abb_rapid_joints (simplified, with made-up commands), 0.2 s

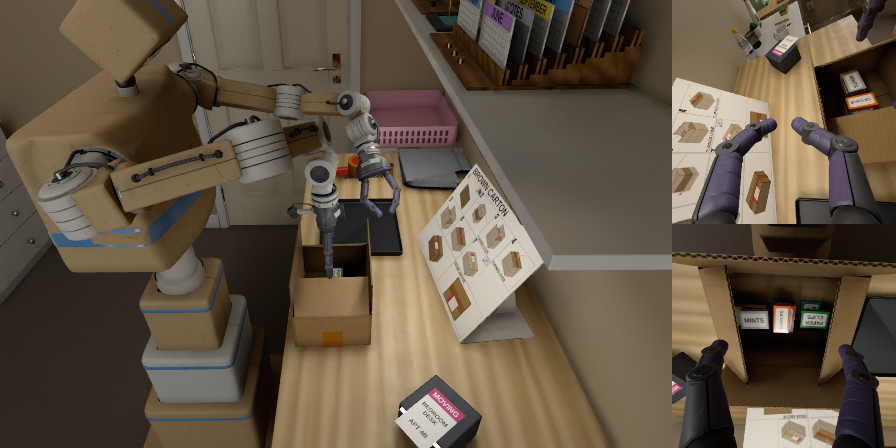R joints 105 -6 -113 78 -68 15 86, 411 -47 199, 5 0 -100, 2 100 0, 126, tips 0 -74 146, 0 74 147. L joints 70 21 -57 60 -62 8 107, 550 51 253, 22 -77 -59, -93 2 -37, 16, tips 0 17 146, 0 -16 147. Torso joints 590. Base. Camera 435 -843 872, -1 80 -60, 100 0 -2
T_ROB_R: MoveAbsJ [104.5,-5.7,-113.3,78.2,-67.9,15.5,86.0], v10, fine, tool0;
T_ROB_R: g_MoveTo 126.1;
T_ROB_R: Set_thumb [0.0,-74.5,146.1];
T_ROB_R: Set_index [0.0,74.0,146.9];
T_ROB_L: MoveAbsJ [69.9,20.6,-57.2,60.0,-61.7,7.6,106.9], v10, fine, tool0;
T_ROB_L: g_MoveTo 16.3;
T_ROB_L: Set_thumb [0.0,16.8,146.3];
T_ROB_L: Set_index [0.0,-16.1,147.2];
Set_torso [589.7];
Set_base [0.0,0.0,0.0];

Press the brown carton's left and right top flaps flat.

T_ROB_R: MoveAbsJ [104.5,-5.4,-113.4,78.4,-67.9,15.4,85.9], v10, fine, tool0;
T_ROB_R: Set_thumb [0.0,-74.3,145.8];
T_ROB_R: Set_index [0.0,73.5,146.3];
T_ROB_L: MoveAbsJ [69.7,20.6,-57.1,60.5,-61.7,7.4,107.2], v10, fine, tool0;
T_ROB_L: Set_thumb [0.0,16.6,146.3];
T_ROB_L: Set_index [0.0,-16.0,146.9];
Set_base [-0.1,-0.2,0.0];
